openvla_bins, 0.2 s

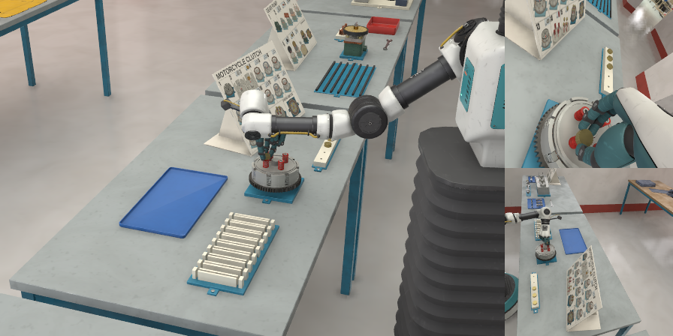R 40 -43 2066, -2 88 47, 51 -39 76, 16, tips 14 30 124, 24 61 125, 6 62 126, -10 43 56, -22 41 51. Base. Camera 1054, 1 -88 -47

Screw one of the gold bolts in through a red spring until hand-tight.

129 128 128 128 160 145 5 129 128 127 128 128 128 128 128 128 128 128 128 128 128 128 128 128 128
